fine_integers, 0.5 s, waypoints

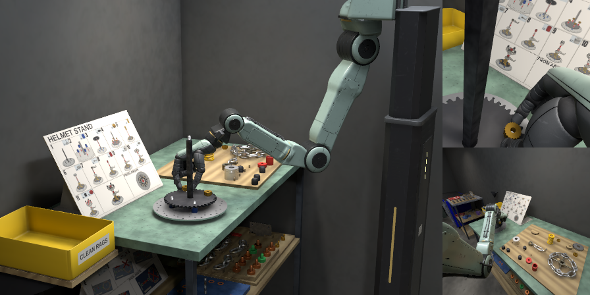R 485 474 64, -6 33 -94, 97 26 3, 12, tips 21 35 148, 21 77 149, 8 54 75, -13 52 67. Camera -608 2163 763, 48 -84 -27, -87 -49 0
48528,47374,6423,-17392,-22824,-3435,1192,2079,3479,14790,2074,7734,14913,815,5427,7532,-1341,5152,6742

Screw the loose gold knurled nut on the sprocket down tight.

48698,47567,6429,-8028,-26975,-1875,1003,2011,3628,14811,2087,7657,14896,815,5354,7609,-1336,5073,6806
